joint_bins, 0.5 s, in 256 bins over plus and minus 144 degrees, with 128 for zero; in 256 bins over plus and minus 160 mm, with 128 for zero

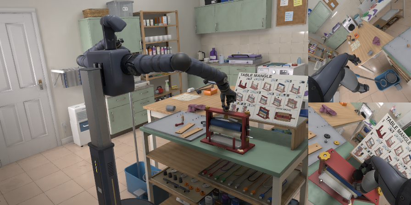R joints 32 96 -55 93 107 -31 -19, 454 -557 246, -1 0 -100, 99 15 -1, 28, tips 15 17 125, 15 77 126, 6 43 74, -10 40 66, -21 40 59. L joints 78 84 -41 128 86 -93 42, 411 345 512, 0 1 -100, -100 0 0, 75, tips 15 -2 125, 24 -92 125, 6 -92 126, -10 -40 66, -21 -40 59. Torso joints 904. Base. Camera -816 -1355 701, 63 73 -26, 74 -67 -8

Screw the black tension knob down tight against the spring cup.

135 117 132 109 142 98 80 75 128 128 128 128 128 128 128 128 128 128 128 128 128 127 129 128 128 128 128 128 128 128 200 128 128 128 128 128 128 128 128 128 128 128 128 128 128 128 128 128 128 128
